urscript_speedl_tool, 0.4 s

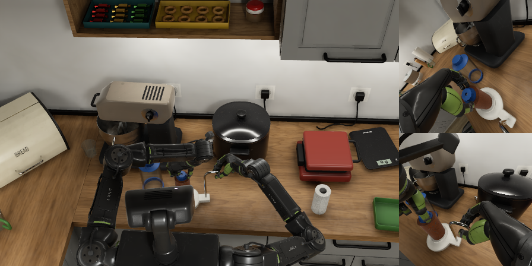R 5 1464 1126, -64 76 -3, -6 0 100, 10, tips 15 34 124, 23 59 126, 6 59 125, -10 40 66, -21 39 60. L -132 1456 1122, 0 100 0, 91 0 -41, 38, tips 15 -21 124, 24 -73 125, 6 -74 126, -10 -41 65, -21 -40 57. Camera 1637, -3 74 67, 100 4 0

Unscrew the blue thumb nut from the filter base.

speedl(in_tool([-0.001, -0.001, -0.001, 0.00, 0.00, 0.00]), a=5) # right
rq_move(229) # right
set_thumb([0.000, 0.000, 0.000]) # right
set_index([0.000, 0.000, 0.000]) # right
set_middle([0.000, 0.000, 0.000]) # right
set_ring([0.000, 0.000, 0.000]) # right
set_little([0.000, 0.000, 0.000]) # right
speedl(in_tool([-0.003, 0.001, 0.003, 0.01, 0.00, 2.07]), a=5) # left
rq_move(155) # left
set_thumb([0.000, 0.000, 0.000]) # left
set_index([0.000, 0.000, 0.000]) # left
set_middle([0.000, 0.000, 0.000]) # left
set_ring([0.000, 0.002, 0.002]) # left
set_little([-0.002, 0.003, 0.006]) # left
